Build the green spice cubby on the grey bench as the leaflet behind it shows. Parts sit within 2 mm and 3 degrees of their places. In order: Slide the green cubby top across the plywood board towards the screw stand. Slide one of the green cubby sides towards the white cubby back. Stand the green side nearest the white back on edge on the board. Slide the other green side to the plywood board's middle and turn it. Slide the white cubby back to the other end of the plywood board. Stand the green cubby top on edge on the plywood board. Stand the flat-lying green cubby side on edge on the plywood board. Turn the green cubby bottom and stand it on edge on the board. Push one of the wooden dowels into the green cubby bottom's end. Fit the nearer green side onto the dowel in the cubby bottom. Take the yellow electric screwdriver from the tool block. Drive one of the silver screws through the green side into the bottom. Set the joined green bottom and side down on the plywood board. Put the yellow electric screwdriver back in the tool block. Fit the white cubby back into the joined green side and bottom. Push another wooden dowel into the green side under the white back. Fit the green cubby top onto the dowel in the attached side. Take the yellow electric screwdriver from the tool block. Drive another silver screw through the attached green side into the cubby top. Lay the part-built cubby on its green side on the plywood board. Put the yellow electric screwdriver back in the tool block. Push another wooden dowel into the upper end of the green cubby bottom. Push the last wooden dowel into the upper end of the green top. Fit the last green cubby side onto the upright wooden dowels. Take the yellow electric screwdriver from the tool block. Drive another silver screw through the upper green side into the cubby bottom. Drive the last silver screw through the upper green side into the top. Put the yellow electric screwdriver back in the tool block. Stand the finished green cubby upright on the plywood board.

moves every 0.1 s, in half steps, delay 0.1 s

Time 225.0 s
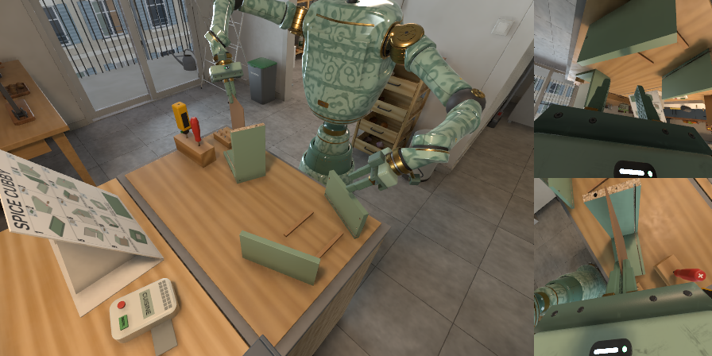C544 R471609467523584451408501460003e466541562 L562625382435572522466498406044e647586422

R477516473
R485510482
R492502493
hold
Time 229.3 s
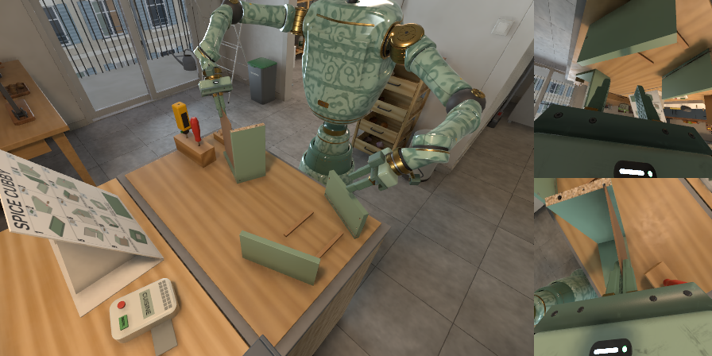C544 R462617459522583449408501462003e466551554 L562625381435572523466498406044e647586422

R504502500
R504500498
R503500497503500501500
R503500497
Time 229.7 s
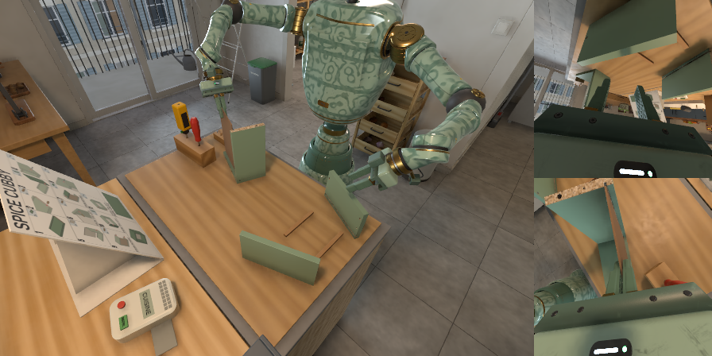C544 R463618458522583449408501462003e466551554 L562625381435572523466498406044e647586422

R503500497
R503500497
R503500497500500500500
R504500494
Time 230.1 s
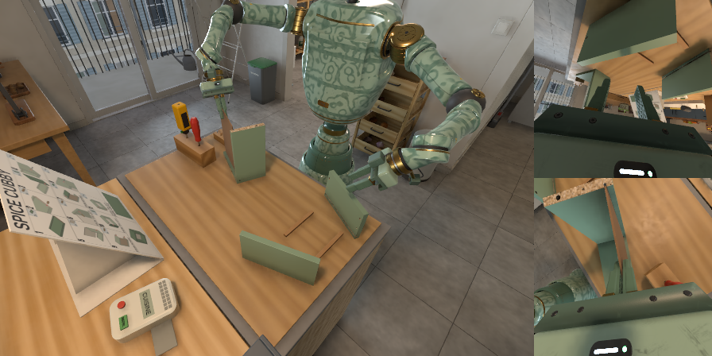C544 R463618457522584450408501462003e467551553 L562625382435572523466498406044e647586422

R505500491
R507498490501500502500
R505500491
R503500492500500500500
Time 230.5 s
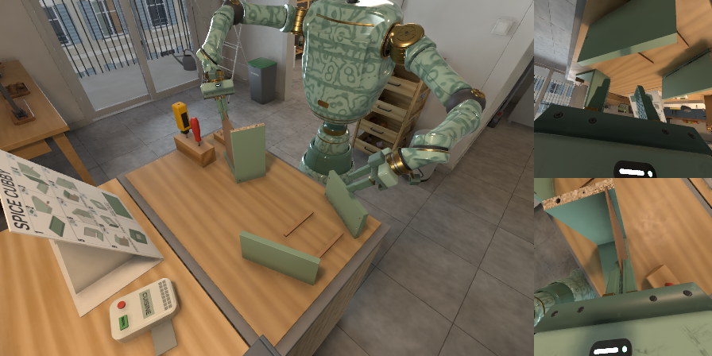C544 R464619456521584451408500461003e467551550 L562625382435572523466498406044e647586422

R504500494
R504500494
hold
R503502497500500500500
